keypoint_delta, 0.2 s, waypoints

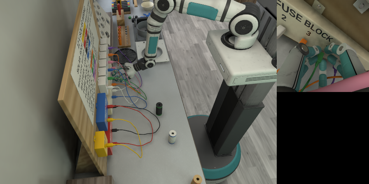R -201 949 948, -90 42 -8, 5 29 96, 23, tips 0 -19 147, 18 -6 146, 11 16 147, -12 17 147, -19 -6 147. Base. Camera 1059, -4 76 65, 100 5 0

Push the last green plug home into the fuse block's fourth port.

R497500500498497505497494496t500501500i500500500m500499500r499483493l508514493 B500500500
